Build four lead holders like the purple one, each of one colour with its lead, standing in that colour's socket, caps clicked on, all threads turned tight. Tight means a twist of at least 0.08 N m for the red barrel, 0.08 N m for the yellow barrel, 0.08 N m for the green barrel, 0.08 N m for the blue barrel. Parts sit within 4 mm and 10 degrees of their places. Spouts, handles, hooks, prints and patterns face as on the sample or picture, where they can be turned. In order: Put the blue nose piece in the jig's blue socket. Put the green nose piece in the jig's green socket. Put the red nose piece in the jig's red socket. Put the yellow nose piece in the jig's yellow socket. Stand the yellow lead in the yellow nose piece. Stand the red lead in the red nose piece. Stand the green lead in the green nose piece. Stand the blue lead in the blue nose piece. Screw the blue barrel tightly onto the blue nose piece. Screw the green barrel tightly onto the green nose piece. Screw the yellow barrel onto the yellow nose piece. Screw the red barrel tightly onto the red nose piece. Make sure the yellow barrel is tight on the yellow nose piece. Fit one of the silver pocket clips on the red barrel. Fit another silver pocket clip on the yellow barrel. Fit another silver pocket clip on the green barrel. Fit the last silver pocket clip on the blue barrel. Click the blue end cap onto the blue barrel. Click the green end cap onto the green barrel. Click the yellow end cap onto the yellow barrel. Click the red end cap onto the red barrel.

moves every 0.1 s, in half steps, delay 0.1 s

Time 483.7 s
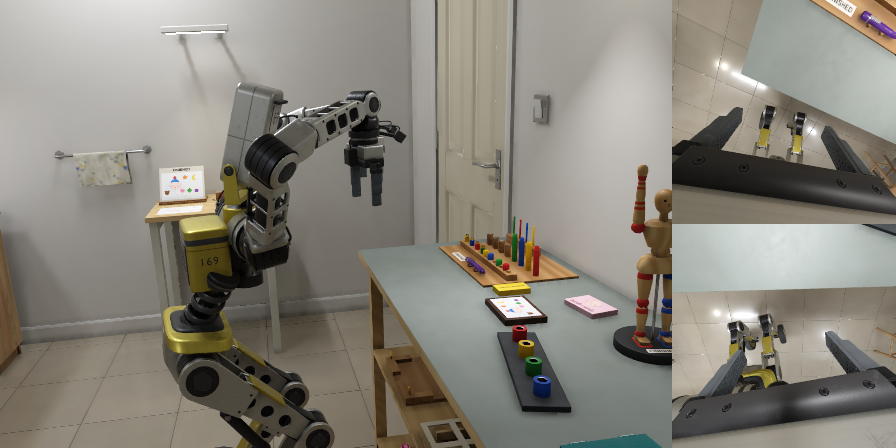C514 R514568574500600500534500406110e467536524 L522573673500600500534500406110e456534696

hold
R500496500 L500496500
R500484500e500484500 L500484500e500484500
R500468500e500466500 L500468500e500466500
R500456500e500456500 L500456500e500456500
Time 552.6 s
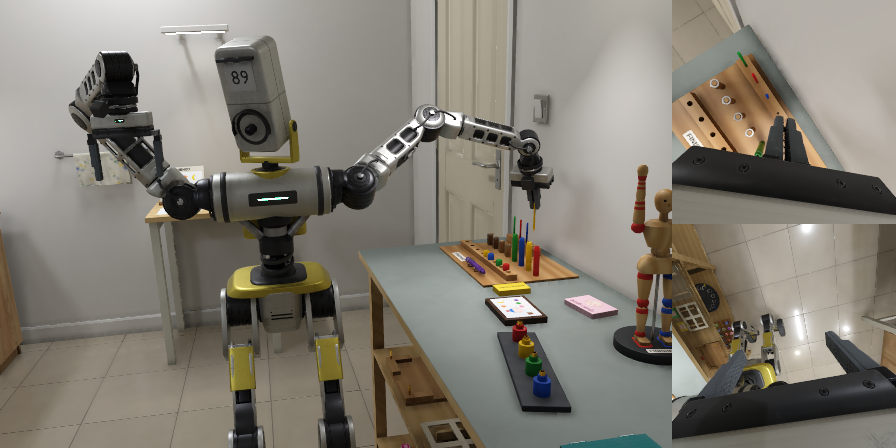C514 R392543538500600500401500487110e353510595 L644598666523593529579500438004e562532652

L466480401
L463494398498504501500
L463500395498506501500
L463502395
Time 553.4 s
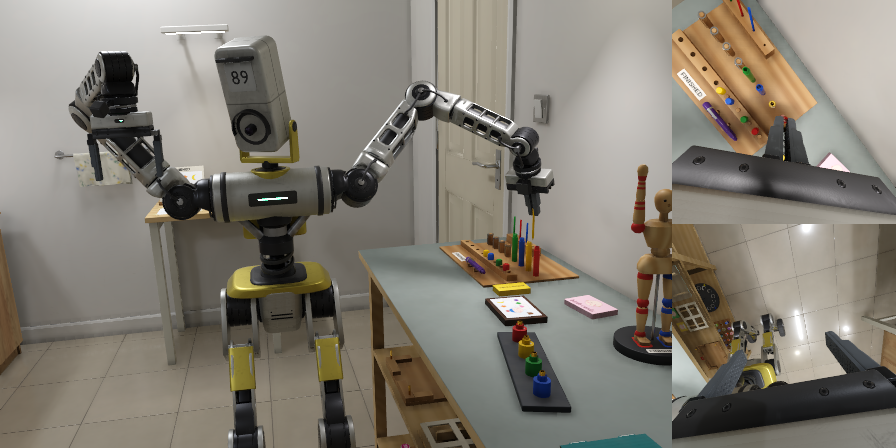C514 R391543538500600500401500487110e353510595 L629593622526593528574500432004e556515640

L463502395498504501500e531532503
L465500397500504500500e534530491
L465500397500504500500
L465502397500504500500
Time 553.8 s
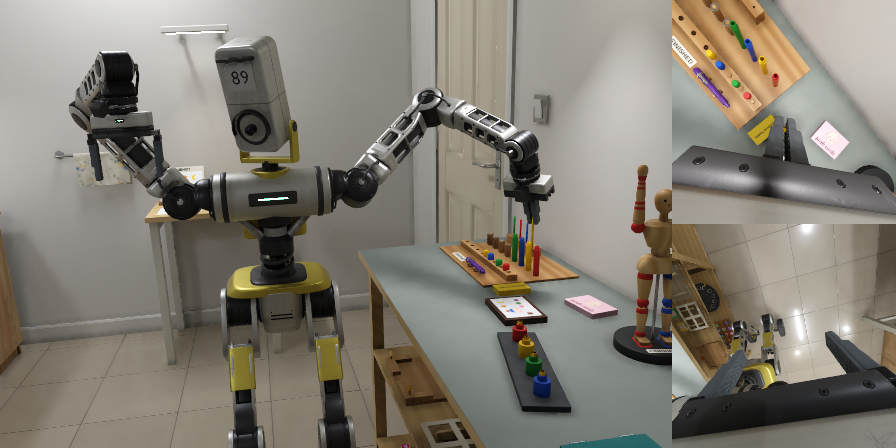C514 R392543538500600500401500487110e353510595 L621594599526593527572500430004e562520638

L465500397498504501500
L463500395498506501500
L462500397
L462502397500504500500
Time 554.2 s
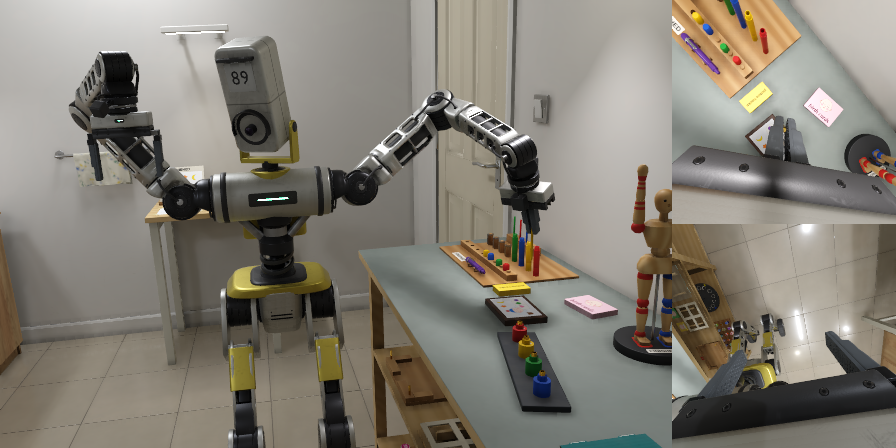C514 R392543538500600500401500487110e353510595 L613594576527593526569500428004e567521626

L465500397499506498500
L466500396497506500500
L465498394498506501500e492496411
L463498395
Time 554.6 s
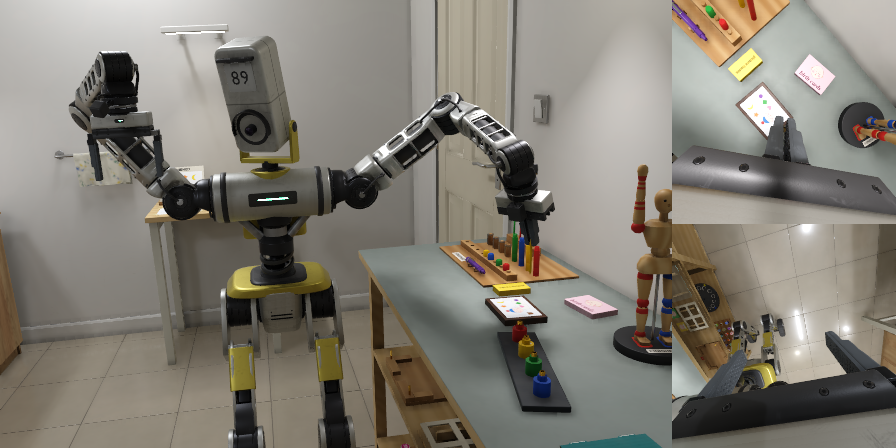C514 R392543538500600500401500487110e353510595 L605594554528593525567500426004e570523609

L462498394499506498500
L463500395e486520413
L465500394497506500500e492538418
L466502396e488544416
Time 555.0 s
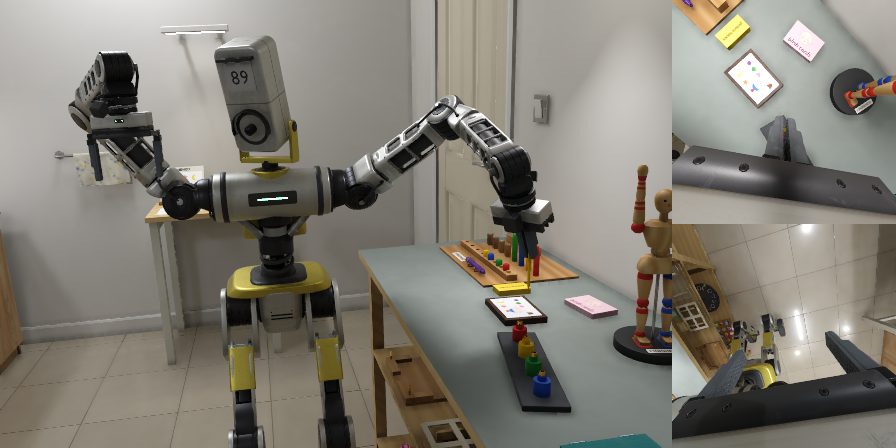C514 R391543538500600500401500487110e353510595 L596594531529593525565500424004e566524588

L464510400500504500500e472538412
L468522407500506500500e466540414
L475534432e477540441
L487540462e489532465
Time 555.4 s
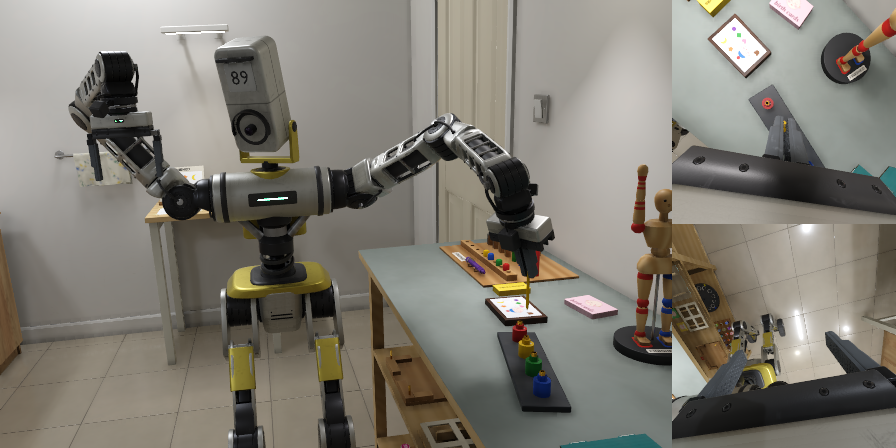C514 R391543537500600500401500487110e353510595 L589597510529593524562501421004e561533569

L496530483e496520483
L499518493
L499508498
hold
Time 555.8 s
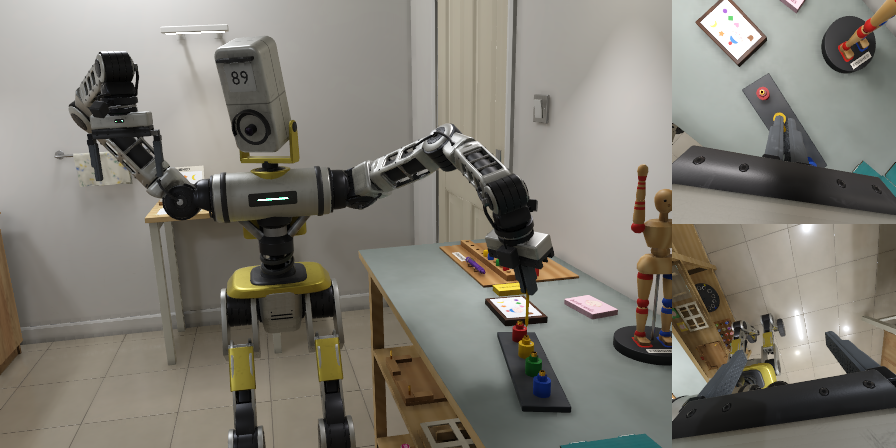C514 R391543538500600500401500487110e353510595 L588603507529593523562500421004e560538564

hold
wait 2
L501514502
L503528500
L503536500502500499500
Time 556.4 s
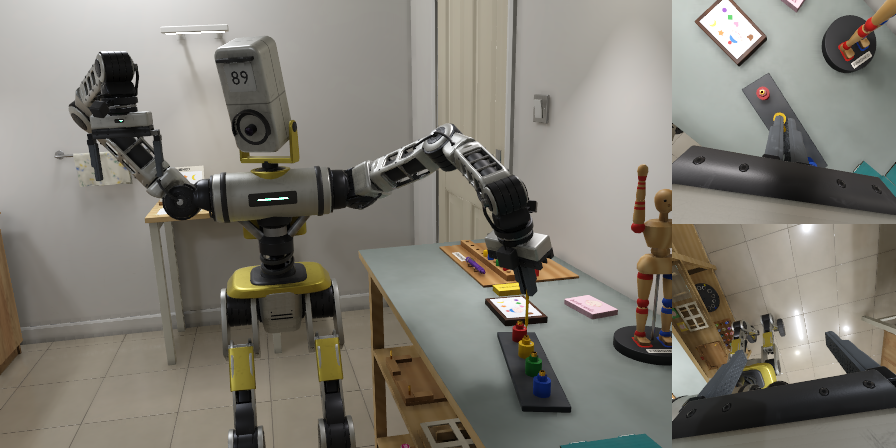C514 R391543538500600500401500487110e353510595 L588604507529593523561500421004e560539564

L502534499
L500536500
L500540500
L500534500
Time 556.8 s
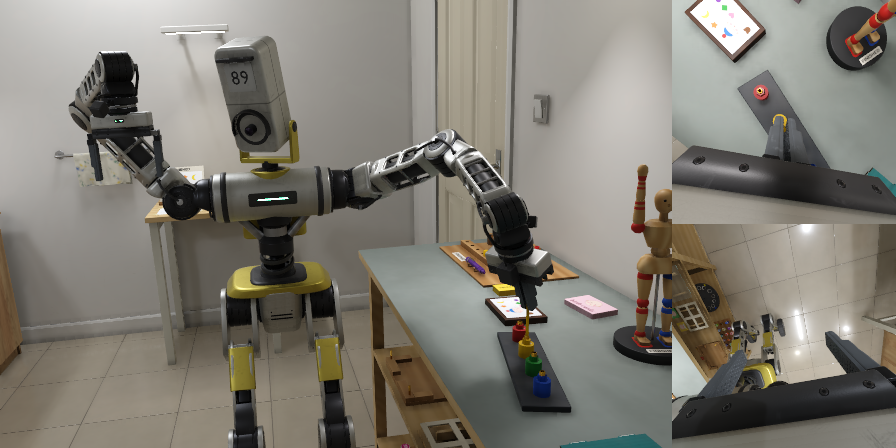C514 R391543538500600500401500487110e353510595 L588612507530592524561500421004e560542563

L500524500
hold
L500504500
L500500500
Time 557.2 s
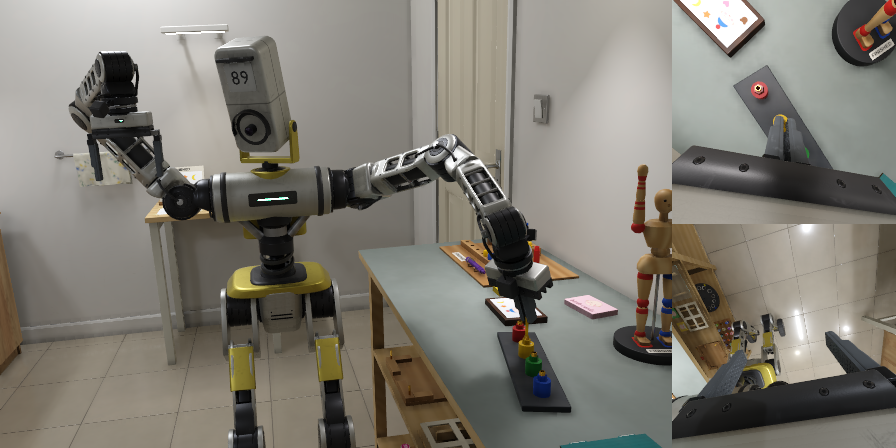C514 R391543538500600500401500487110e353510595 L588617507530592524561500421004e560544562

hold
L500500500500500500513
hold
hold
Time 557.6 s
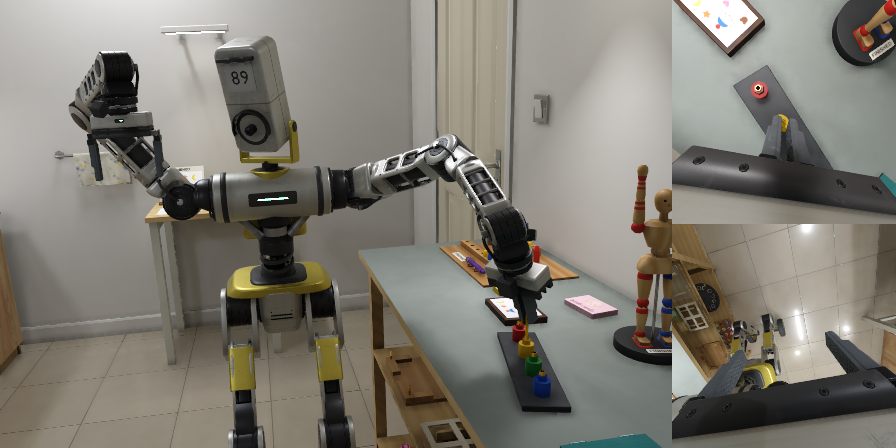C514 R391543538500600500401500487110e353510595 L588617507530592524561500421017e560544562

hold
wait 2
L500480500
L501460504
L506454526
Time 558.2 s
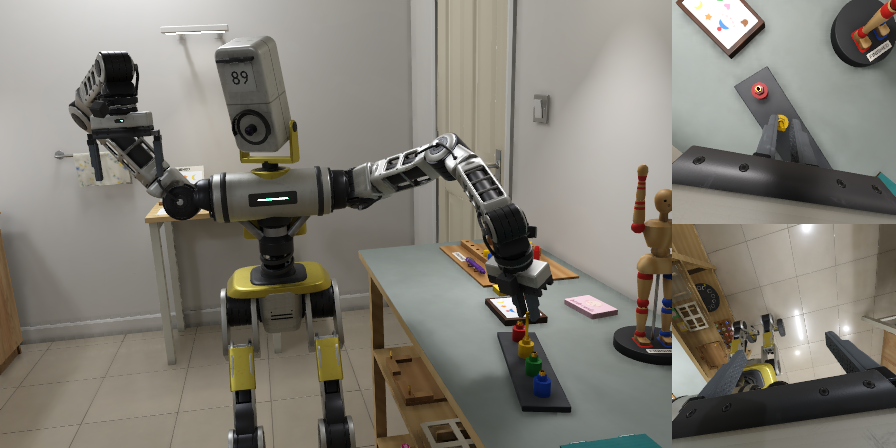C514 R392543537500600500401500487110e353510595 L588614507530593523561500421017e560543562

L515460553
L528474581
L532488598500500500500e556482599
L531498607
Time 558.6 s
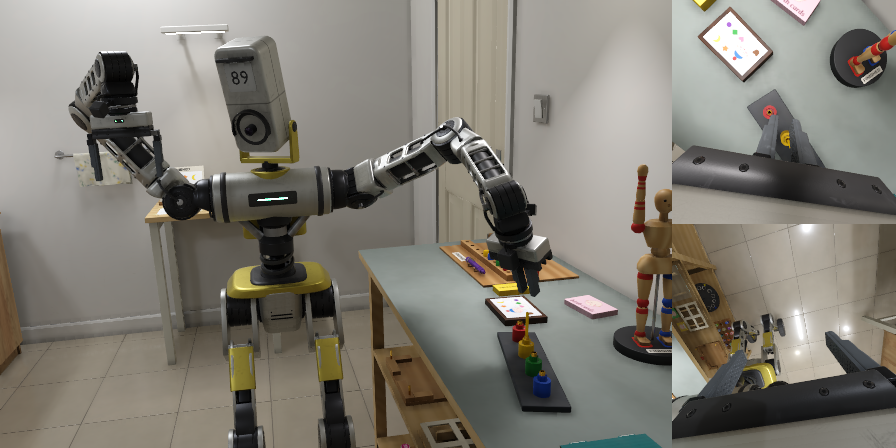C514 R391543538500600500401500487110e353510595 L593607520530593523561500421017e566536573

L532500608
L532500608
L532500605
L527500589e533556597
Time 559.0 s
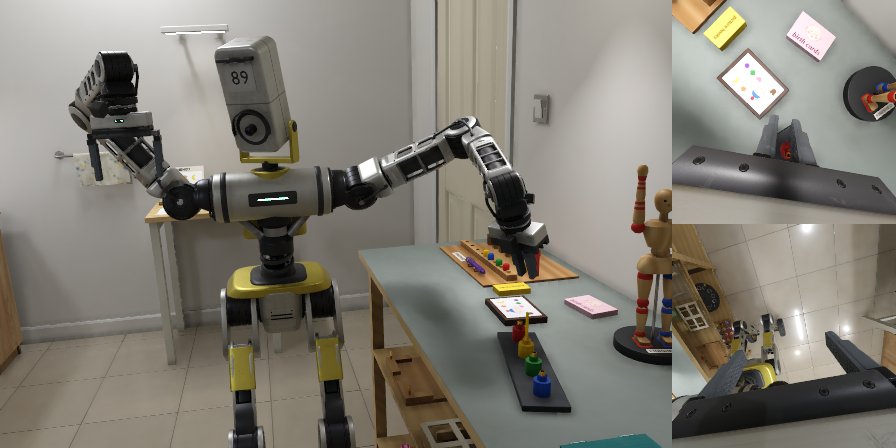C514 R391543538500600500401500487110e353510595 L599607544530593523561499421017e577537598

L521500570e523558579
L518500560e507524559
L519498562e493488555
L523498572e481464559
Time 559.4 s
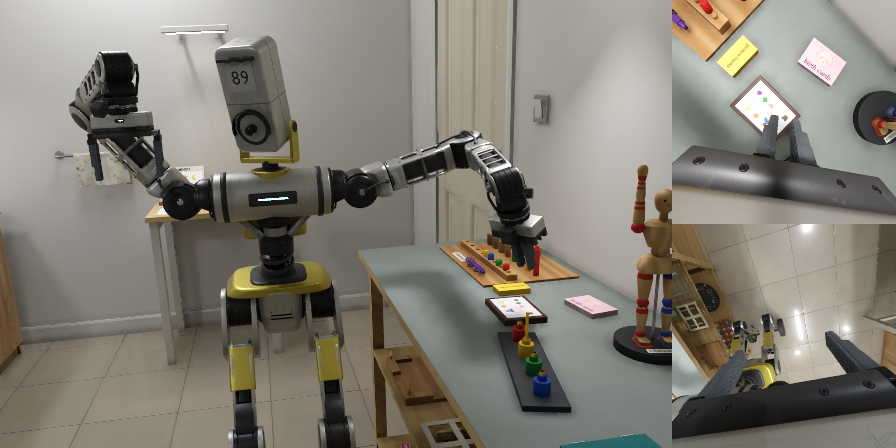C514 R392543538500600500401500487110e353510595 L604607559530593523561500421017e582547616

L525500581
L528500591
L530500602
L532500608
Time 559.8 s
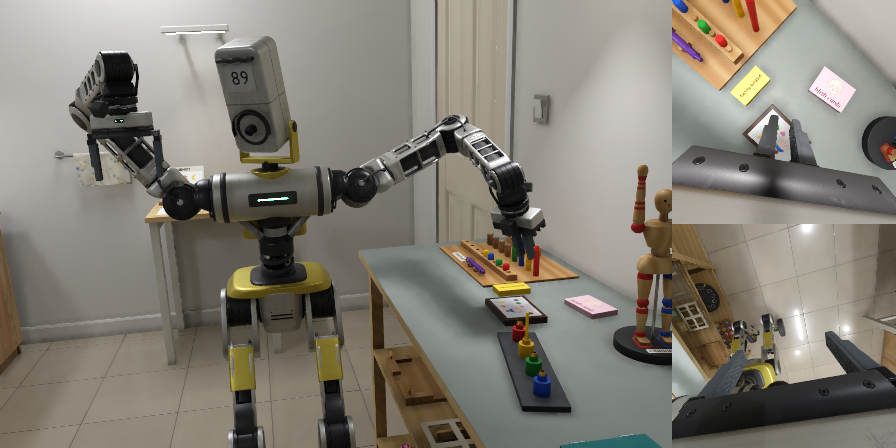C514 R391543538500600500401500487110e353510595 L609607577530593523561500421017e576537629

L533500610
L532500608
L531500607
L531498607500500500500
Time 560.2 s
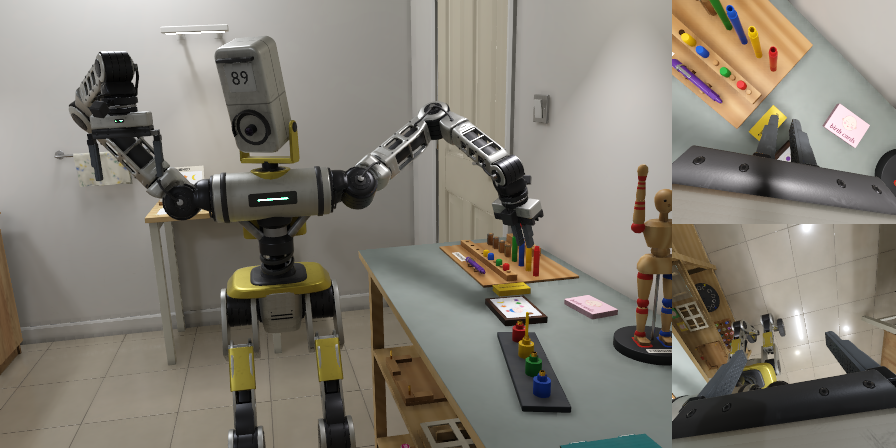C514 R392543538500600500401500487110e353510595 L616607600530593523561500421017e566529643

L532498608
L532500608
L532500608e470510543
L531500607
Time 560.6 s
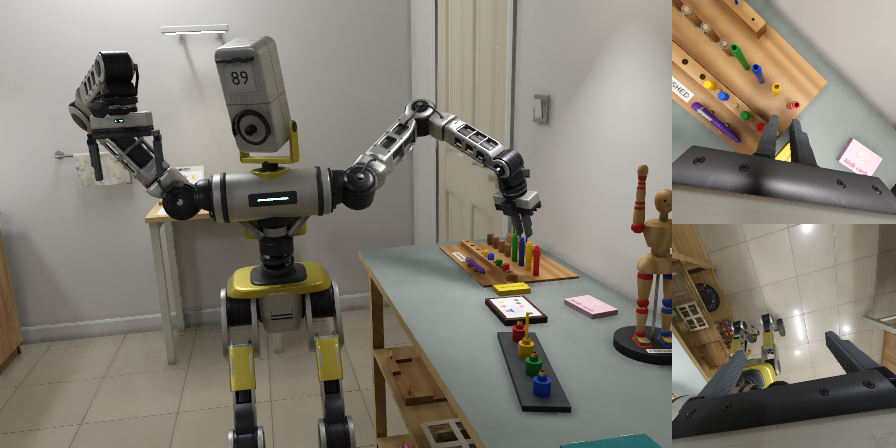C514 R391543538500600500401500487110e353510595 L623607624530593523561499421017e557528654

L532500605
L532498605
L531498607
L532500608
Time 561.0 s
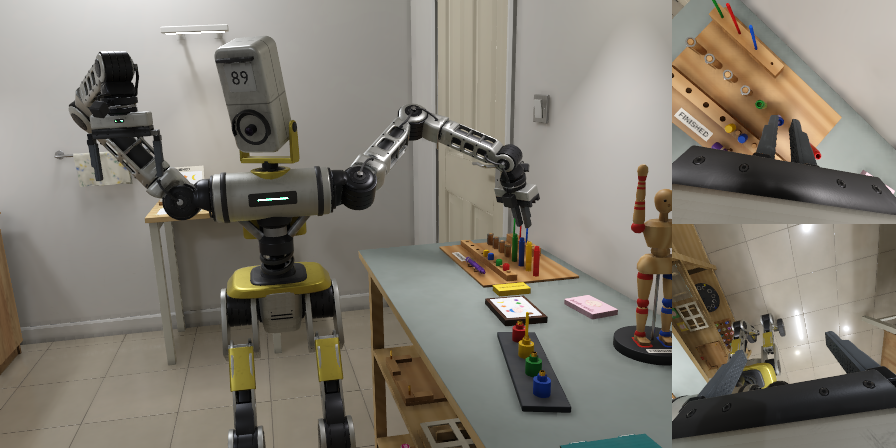C514 R392543538500600500401500487110e353510595 L630607647530593523561499421017e552531662

L533500607500500500500
L532500605
L531500607
L531502604
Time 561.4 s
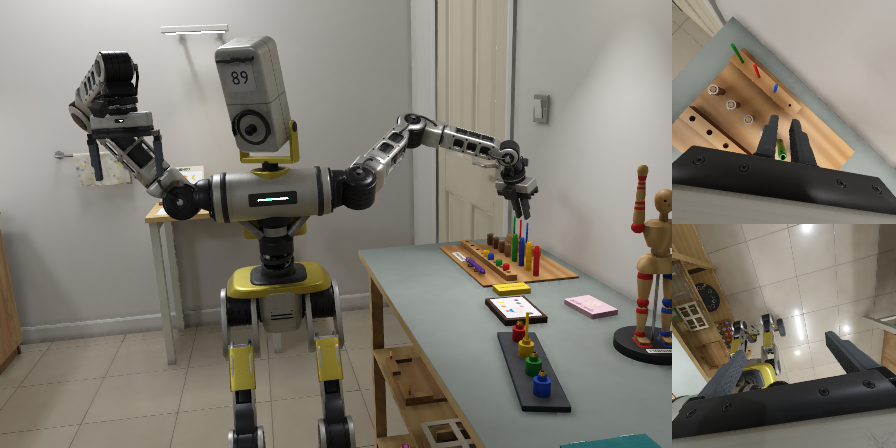C514 R391543538500600500401500487110e353510595 L637607671530593522561499421017e551537667

L530504600
L525508581
L516512554
L510510528
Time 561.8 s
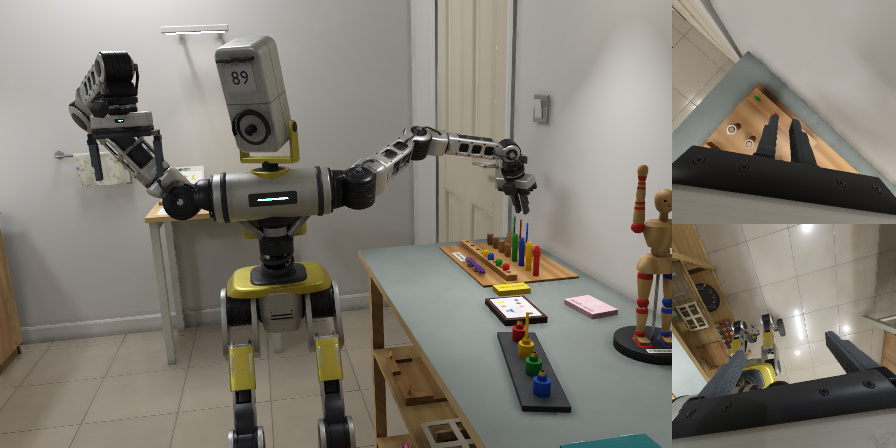C514 R392543538500600500401500487110e353510595 L643609690530593522561499421017e555547668

hold
hold
hold
hold
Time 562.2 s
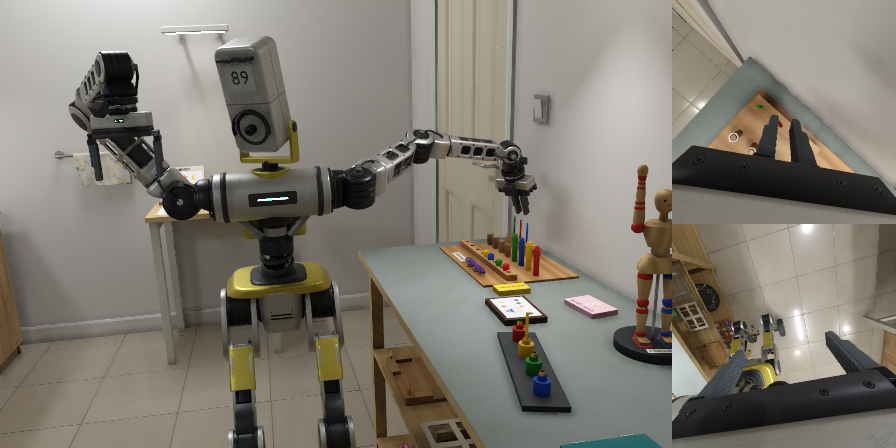C514 R391543538500600500401500487110e353510595 L644609692530593522561499421017e557549667

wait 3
L497512500
L496526501501498502500
L497534500
L500536497
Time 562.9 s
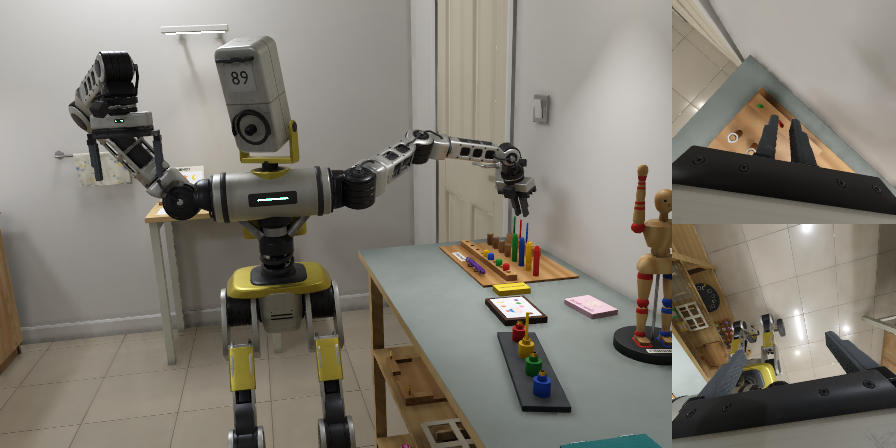C514 R391543538500600500401500487110e353510595 L643612692529593523562500421017e557550668

L500530500
L500520500
L500510500
hold
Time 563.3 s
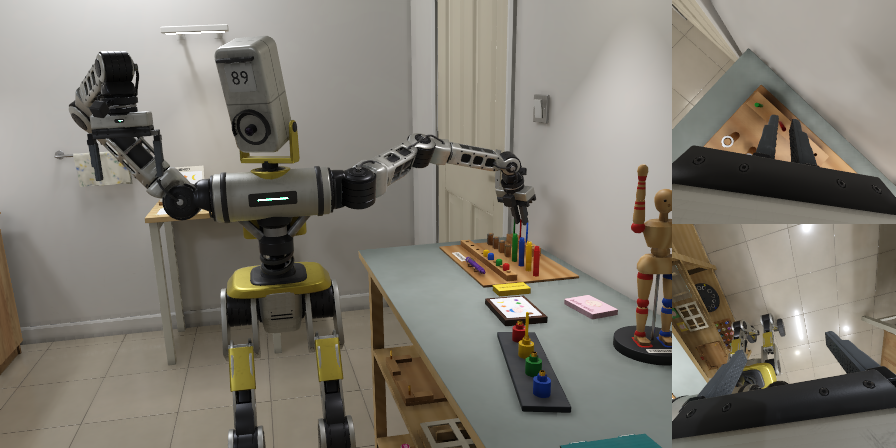C514 R392543538500600500401500487110e353510595 L643618692529593523562500422017e557553668

hold
L500500500498500501483
hold
hold
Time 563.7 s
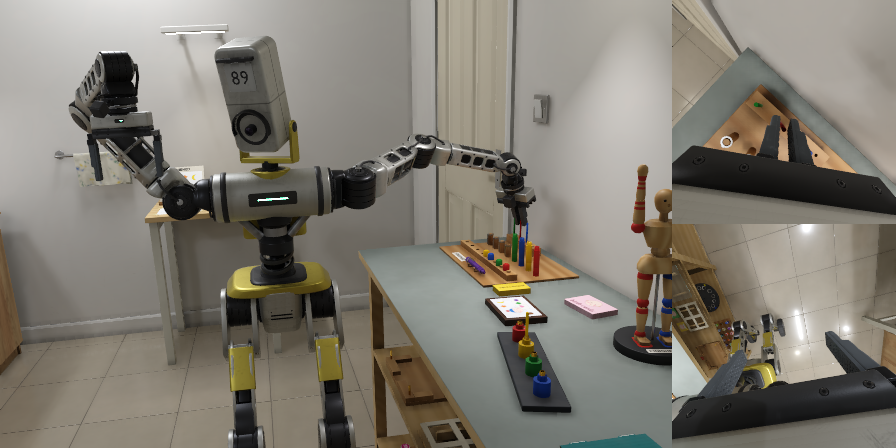C514 R391543538500600500401500487110e353510595 L643619692529593523562500422005e558553668

hold
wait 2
L502478499
L502458499
L499444498
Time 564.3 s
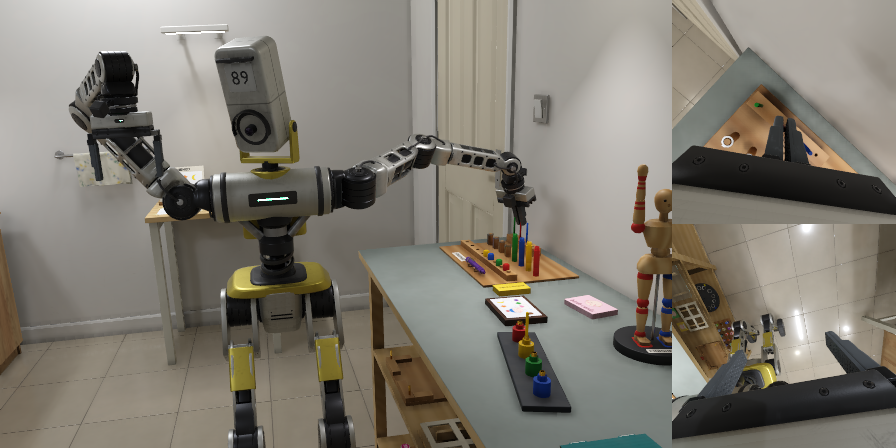C514 R392543538500600500401500487110e353510595 L643617692528593523562501422004e558552668

L499436498
L495422491502496499500
L490414475500492500500
L481424446500490500500
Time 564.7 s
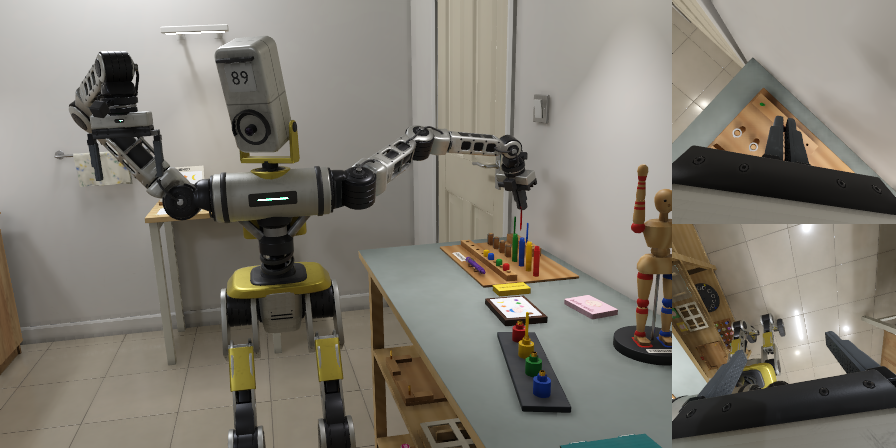C514 R392543538500600500401500487110e353510595 L643603691529593523563500422004e556545666

L474444418500488500500
L468470402500490500500e474446488
L466490396500490500500e479456487
L467500393498490501500e487466485
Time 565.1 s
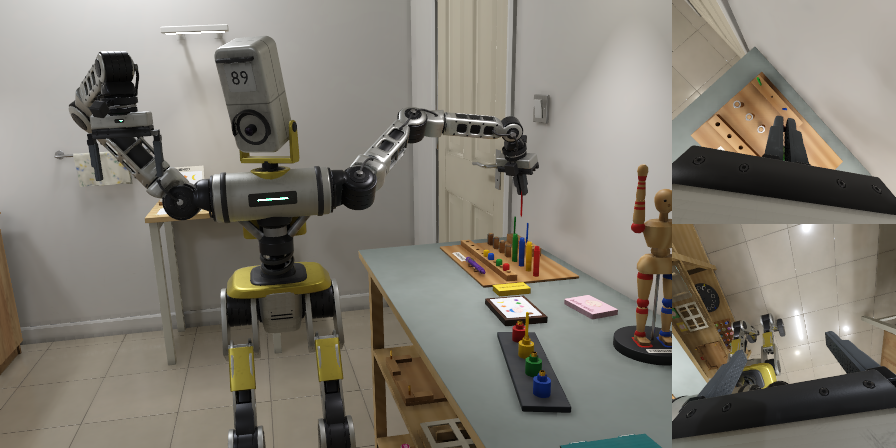C514 R391543538500600500401500487110e353510595 L638590675527593526569500427004e551532663

L465500391498492501500e494478487
L465500391498492501500e500480484
L467502393500492500500e505476475
L468502392500492500500
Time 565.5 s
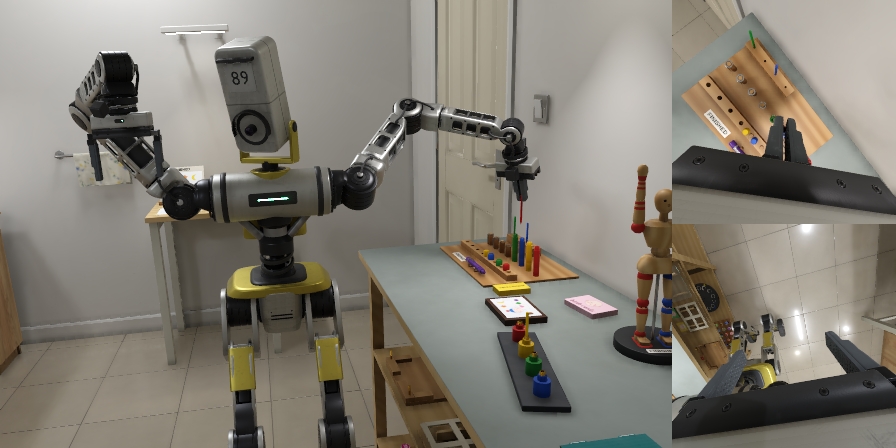C514 R392543538500600500401500487110e353510595 L630590652525593528574500432004e549526660

L467502390498490501500e518490472
L465502391498490501500e530514486
L467502393500492500500e542536494
L467500393499492498500e547534482
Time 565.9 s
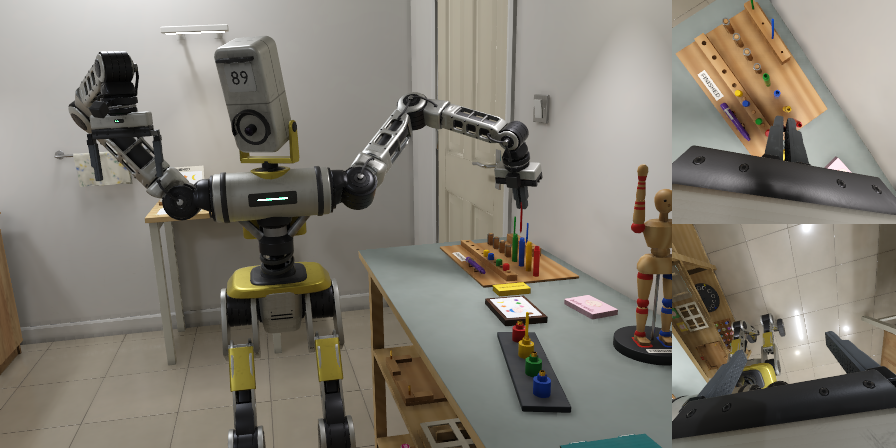C514 R391543538500600500401500487110e353510595 L622590628523593529578501437004e554524654

L467500393499490498500e544516462
L467500393500490500500
L465500391498492501500
L465502391498492501500e537498428
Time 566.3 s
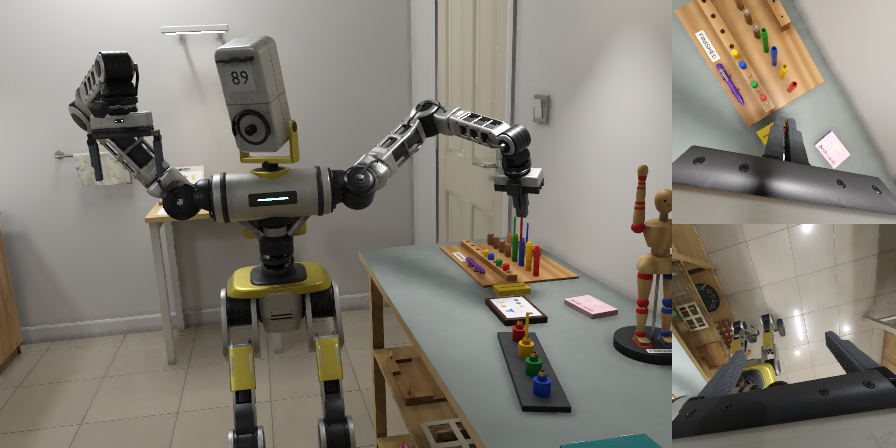C514 R391543538500600500401500487110e353510595 L615590605522593531582500443004e563528647

L467502393500490500500
L467500390500492500500
L467500390498492501500
L467500393497492500500
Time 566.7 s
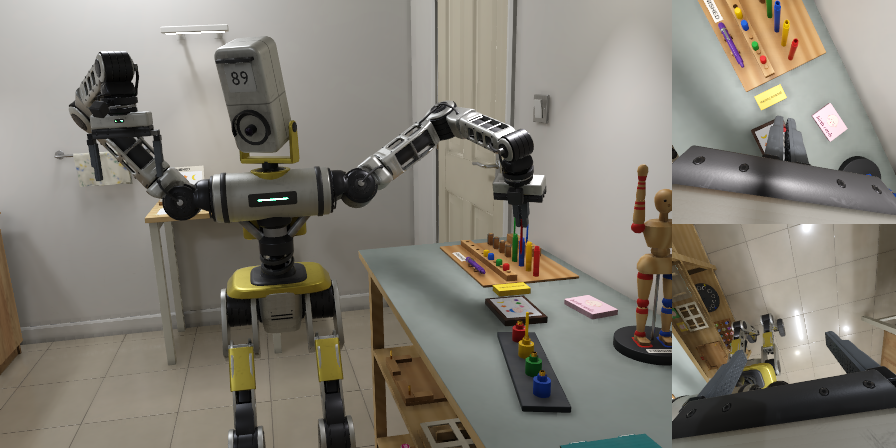C514 R391543538500600500401500487110e353510595 L608590581519593533586500448004e572529630

L467500393499492498500e509498404
L467500390499492498500e493484394
L467500390498492501500e481480389
L467500390497492500500
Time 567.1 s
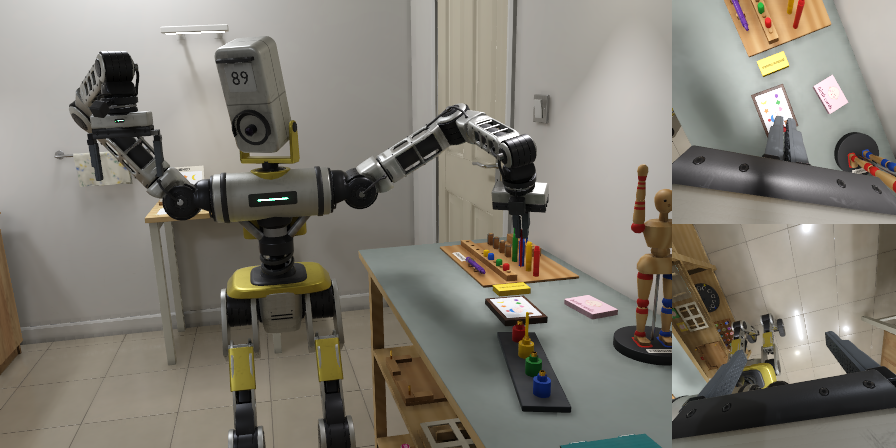C514 R392543538500600500401500487110e353510595 L600590558517592534589500454004e574529609

L466502389497492500500e470498390
L467518393497492500500e469514393
L471536405499494498500
L480548434499496498500
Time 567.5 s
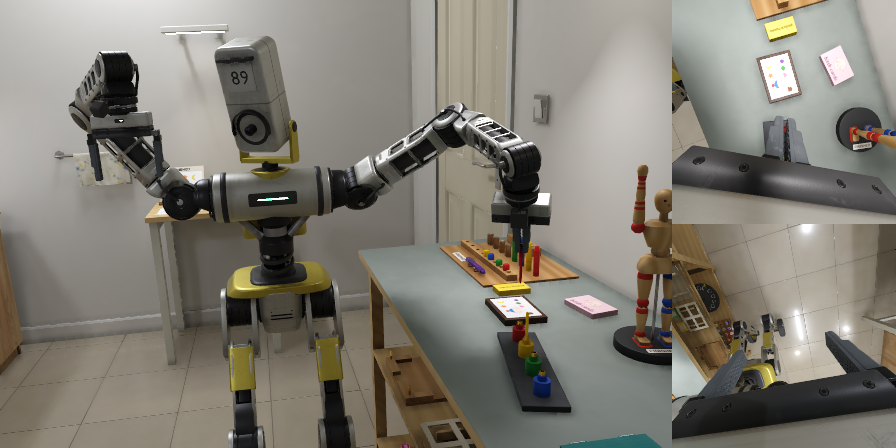C514 R391543538500600500401500487110e353510595 L593592535514593535592501461004e568529585

L488550463
L497536484
L501520494
hold
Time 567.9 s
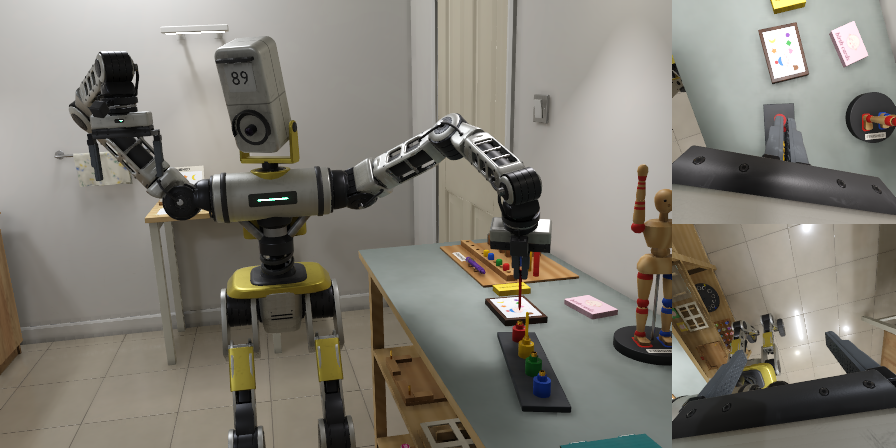C514 R392543538500600500401500487110e353510595 L590602525514593535593500463004e565534574

L501502502
hold
L500500500
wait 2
L500514500
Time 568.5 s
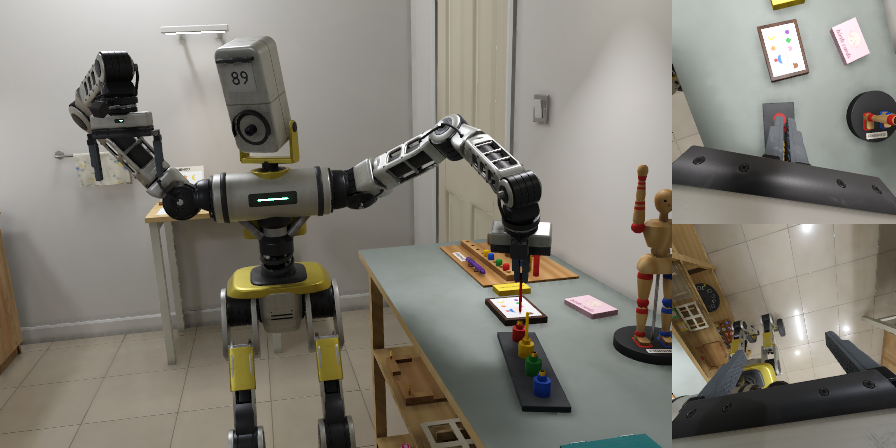C514 R391543538500600500401500487110e353510595 L590603525514593534593500462004e565534574

L500528500498500501500
L503534500
L501534502
L500538500
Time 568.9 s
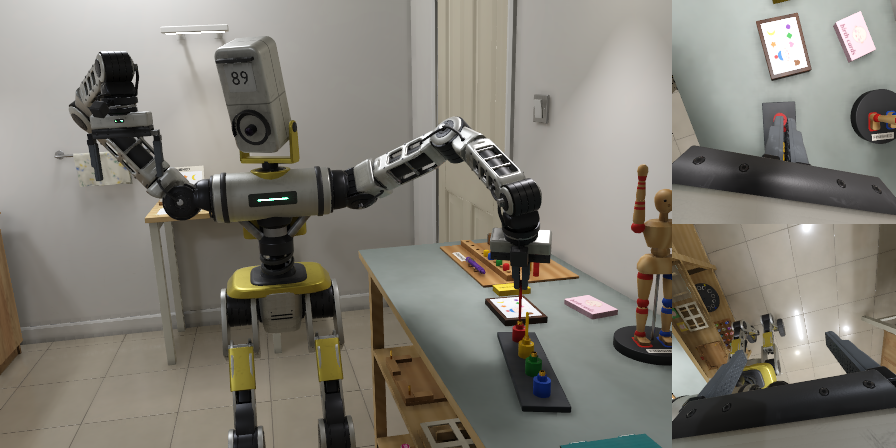C514 R392543538500600500401500487110e353510595 L590608525514593534593500462004e566536573

L500540500
L500534500
L500524500
hold
